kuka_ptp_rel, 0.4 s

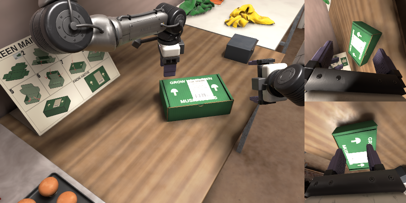R joints 37 20 -117 114 25 -81 36, 130 -39 983, 0 0 -100, -98 21 0, 50. L joints 45 22 -89 70 90 -105 -50, 329 157 1015, -80 17 -57, 56 -12 -82, 94. Torso joints 676. Base. Camera 756 -327 1476, -68 25 -69, 36 93 -1

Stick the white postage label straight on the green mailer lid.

R: PTP_REL {A1 -0.01, A2 3.07, A3 -1.37, A4 4.21, A5 -2.22, A6 -1.05, A7 1.15}
R: GRIP(94.0)
L: PTP_REL {A1 -0.04, A2 -0.07, A3 0.00, A4 -0.01, A5 0.00, A6 0.03, A7 0.04}
